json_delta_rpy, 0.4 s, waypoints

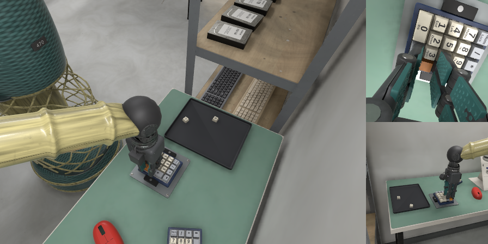R 723 -199 53, -1 0 -100, 99 -11 -1, 22. Camera 905 -425 658, -21 55 -81, 92 39 3

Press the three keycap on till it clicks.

{"arm": {"position": {"x": -0.1, "y": 1.0, "z": 5.6}, "rotation": {"roll": -0.7, "pitch": -0.2, "yaw": 0.0}}}
